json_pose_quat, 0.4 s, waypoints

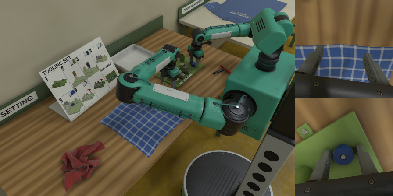R 511 -327 26, 0 0 -100, -92 40 0, 46. L 486 34 112, 1 0 -100, -97 23 -1, 73. Base. Camera -62 946 1023, 43 -58 -69, -80 -60 -1
{"right": {"position": [0.511, -0.327, 0.026], "rotation": [0.000, -0.549, 0.836, 0.001], "gripper": 0.046}, "left": {"position": [0.486, 0.034, 0.112], "rotation": [0.004, -0.619, 0.785, -0.005], "gripper": 0.073}, "base": [0.000, 0.000, 0.000]}

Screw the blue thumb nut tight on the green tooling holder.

{"right": {"position": [0.512, -0.327, 0.025], "rotation": [0.000, -0.659, 0.752, 0.003]}}
